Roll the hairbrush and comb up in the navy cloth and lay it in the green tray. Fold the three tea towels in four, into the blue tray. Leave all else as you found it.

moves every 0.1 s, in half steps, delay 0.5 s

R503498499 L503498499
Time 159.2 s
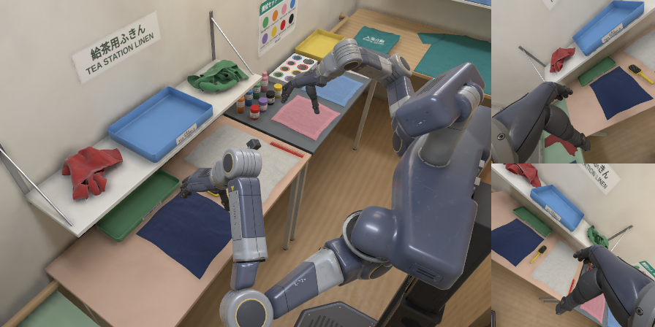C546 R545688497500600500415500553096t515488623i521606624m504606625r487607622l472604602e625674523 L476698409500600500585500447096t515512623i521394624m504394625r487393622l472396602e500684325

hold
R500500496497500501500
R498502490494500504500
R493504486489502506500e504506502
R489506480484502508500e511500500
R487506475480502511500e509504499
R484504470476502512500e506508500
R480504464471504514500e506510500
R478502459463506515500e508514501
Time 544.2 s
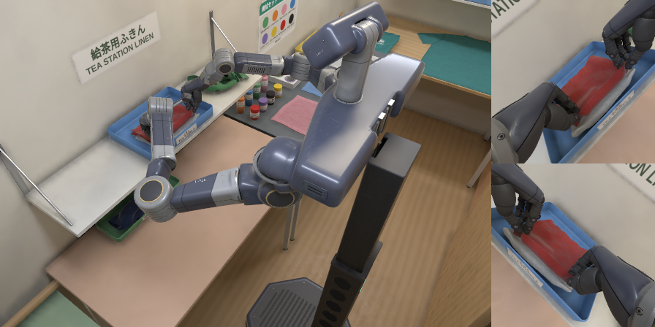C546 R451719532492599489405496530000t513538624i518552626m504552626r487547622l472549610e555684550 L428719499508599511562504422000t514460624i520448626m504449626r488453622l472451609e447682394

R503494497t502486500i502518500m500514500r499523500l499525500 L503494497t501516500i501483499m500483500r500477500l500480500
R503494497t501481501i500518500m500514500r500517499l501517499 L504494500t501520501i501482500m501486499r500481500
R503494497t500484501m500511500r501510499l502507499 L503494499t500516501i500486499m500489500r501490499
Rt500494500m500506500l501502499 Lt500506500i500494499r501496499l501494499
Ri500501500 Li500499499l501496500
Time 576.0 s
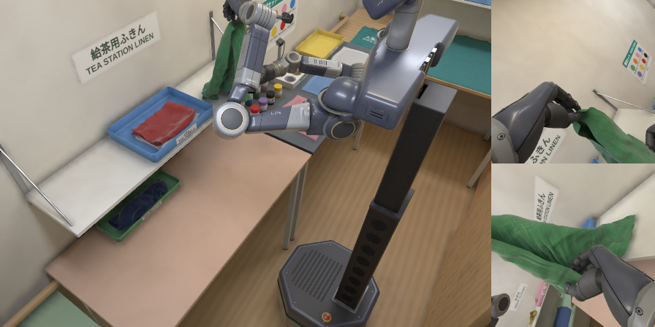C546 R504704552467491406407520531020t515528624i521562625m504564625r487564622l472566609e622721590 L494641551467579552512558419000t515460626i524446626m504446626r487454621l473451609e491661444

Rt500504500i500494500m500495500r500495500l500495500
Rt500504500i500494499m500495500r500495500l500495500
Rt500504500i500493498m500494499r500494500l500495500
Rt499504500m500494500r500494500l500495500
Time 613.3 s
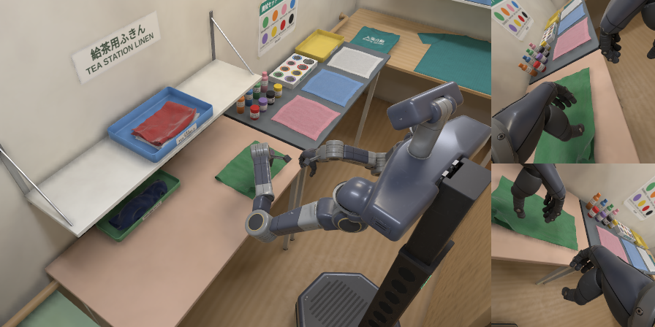C546 R566799527500600500459500591046t515516624i521577625m504577625r487578622l473579609e643788520 L523799531499600500469500405046t515484624i521423625m504423625r487423621l472420609e509762430

B512565437
B511563439
B511560442
B510556446
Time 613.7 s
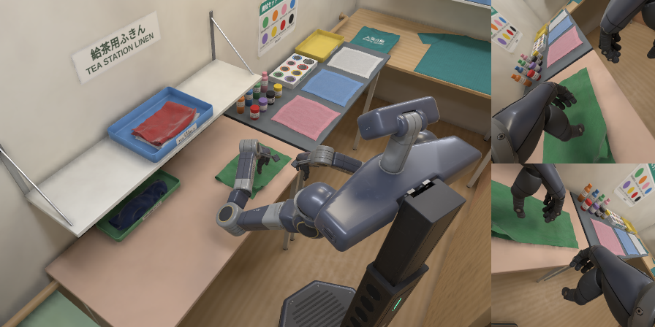C546 R559799522500600500478500597046t515516624i521577625m504577625r487578622l473579609e633788501 L518799535500600500450500413046t515484624i521423625m504423625r487423621l472420609e484762439

B509551450
B507546455
B506540462
B505533469
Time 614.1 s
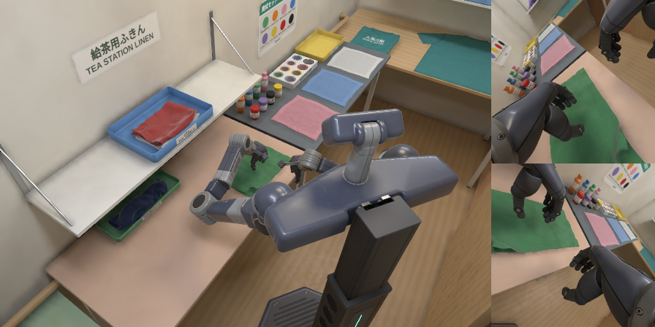C546 R552799520501600500494500600046t515516624i521577625m504577625r487578622l473579609e621788484 L514799539500600501437500423046t515484624i521423625m504423625r487423621l472420609e463762452

B504526475
B502518482
B501510490
hold
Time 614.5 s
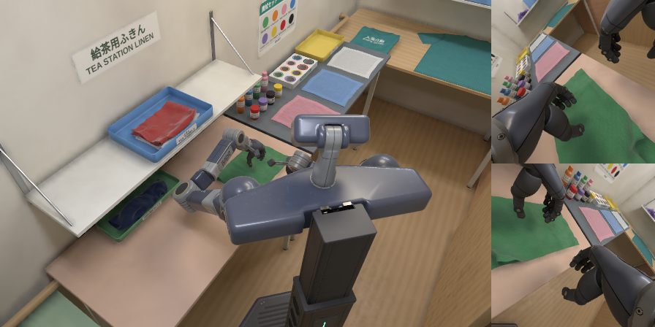C546 R546799519501600500509500600046t515516624i521577625m504577625r487578622l473579609e610788474 L511799543500600501426500433046t515484624i521423625m504423625r487423621l472420609e449762464

hold
hold
hold
hold
